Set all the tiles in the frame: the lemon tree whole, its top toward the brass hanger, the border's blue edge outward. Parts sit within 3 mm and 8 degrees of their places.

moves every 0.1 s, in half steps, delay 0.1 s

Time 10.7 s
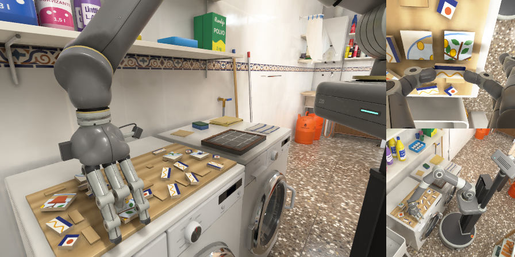C516 R452567344501600499572499431046t500463660i530595676m500532660r470595676e515427366

R572484577500530500500
R583488588500536500500
R586490593500538500500
R586492593500536498500
R586494593500536498500
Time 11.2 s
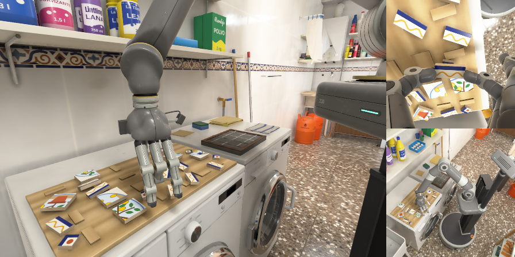C516 R475563369500600500544500410046t500463660i530595676m500532660r470595676e531413377

R586494593500538498500
R586494593500538498500
R586498593500538498500
R585500591500536500500
R584500593500536500500
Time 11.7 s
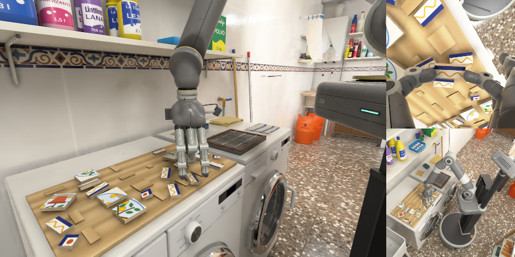C516 R499562395500600500509500400046t500463660i530595676m500532660r470595676e545406386

R586500593500536498500
R586502593500536498500
R584502593500538498500
R586504593502538499500
R586506593502538499500
